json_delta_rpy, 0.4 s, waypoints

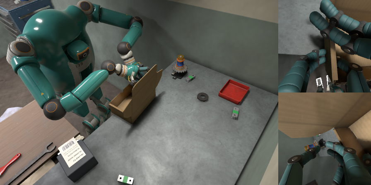R 555 42 961, 63 55 -55, -40 -37 -84, 15, tips 0 -20 146, 12 11 147, -12 14 147. L 494 38 878, 47 -22 -86, -23 -96 12, 7, tips 0 20 145, 12 -4 146, -12 -3 146. Base. Camera 896 -593 1614, -38 57 -72, 88 46 -10

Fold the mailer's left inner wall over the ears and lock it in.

{"right": {"position": {"x": -1.4, "y": 1.3, "z": -1.6}, "rotation": {"roll": 0.0, "pitch": 0.1, "yaw": 0.0}, "grip": 0.00, "thumb": {"thumb_x": 0.0, "thumb_y": 8.0, "thumb_z": 0.0}, "index": {"index_x": 0.0, "index_y": -6.0, "index_z": 0.0}, "middle": {"middle_x": 0.0, "middle_y": -7.9, "middle_z": 0.1}}, "left": {"position": {"x": -0.2, "y": 0.0, "z": -0.5}, "grip": 0.00, "thumb": {"thumb_x": 0.0, "thumb_y": -2.5, "thumb_z": -0.5}, "index": {"index_x": 0.0, "index_y": 1.8, "index_z": -0.7}, "middle": {"middle_x": 0.0, "middle_y": 2.9, "middle_z": -0.9}}, "base": {"forward": 0.0, "left": 0.1, "turn_left": 0.0}}
